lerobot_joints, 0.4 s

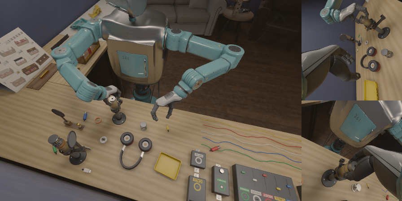R joints 97 8 -87 67 125 -100 -99, 438 -15 194, 0 0 -100, -95 31 0, 33, tips 15 22 125, 21 70 126, 4 71 125. L joints 100 80 -88 123 90 -42 -25, 487 268 231, 39 2 -92, -44 88 -17, 42, tips 15 -18 125, 21 -75 126, 4 -76 125. Torso joints 283. Base. Camera 834 302 823, -58 -15 -80, -26 97 0
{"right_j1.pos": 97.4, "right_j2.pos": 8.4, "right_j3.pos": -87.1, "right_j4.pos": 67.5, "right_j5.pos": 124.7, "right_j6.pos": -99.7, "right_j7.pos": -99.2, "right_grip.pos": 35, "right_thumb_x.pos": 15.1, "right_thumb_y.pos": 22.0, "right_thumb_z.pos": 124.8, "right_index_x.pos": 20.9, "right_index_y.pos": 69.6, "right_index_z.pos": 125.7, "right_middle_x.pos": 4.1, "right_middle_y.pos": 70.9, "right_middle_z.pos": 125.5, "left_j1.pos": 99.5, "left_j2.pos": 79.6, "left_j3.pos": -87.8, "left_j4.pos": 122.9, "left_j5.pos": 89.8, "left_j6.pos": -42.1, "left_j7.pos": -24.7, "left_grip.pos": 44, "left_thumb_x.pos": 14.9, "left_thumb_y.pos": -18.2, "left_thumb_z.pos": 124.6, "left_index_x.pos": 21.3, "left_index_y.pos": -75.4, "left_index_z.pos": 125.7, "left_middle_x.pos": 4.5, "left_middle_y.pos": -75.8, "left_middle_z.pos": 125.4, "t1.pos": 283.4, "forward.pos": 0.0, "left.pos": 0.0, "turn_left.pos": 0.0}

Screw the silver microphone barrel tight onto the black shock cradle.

{"right_j1.pos": 97.6, "right_j2.pos": 20.4, "right_j3.pos": -87.8, "right_j4.pos": 83.5, "right_j5.pos": 123.6, "right_j6.pos": -77.8, "right_j7.pos": -69.8, "right_grip.pos": 19, "right_thumb_x.pos": 16.2, "right_thumb_y.pos": 39.2, "right_thumb_z.pos": 120.7, "right_index_x.pos": 21.0, "right_index_y.pos": 57.6, "right_index_z.pos": 122.7, "right_middle_x.pos": 4.2, "right_middle_y.pos": 65.4, "right_middle_z.pos": 123.6, "left_j1.pos": 99.4, "left_j2.pos": 79.6, "left_j3.pos": -87.8, "left_j4.pos": 122.8, "left_j5.pos": 89.8, "left_j6.pos": -42.0, "left_j7.pos": -24.8, "left_grip.pos": 44, "left_thumb_x.pos": 15.0, "left_thumb_y.pos": -18.0, "left_thumb_z.pos": 124.6, "left_index_x.pos": 21.2, "left_index_y.pos": -75.5, "left_index_z.pos": 125.7, "left_middle_x.pos": 4.5, "left_middle_y.pos": -75.9, "left_middle_z.pos": 125.3, "t1.pos": 283.8, "forward.pos": 0.0, "left.pos": 0.1, "turn_left.pos": 0.0}
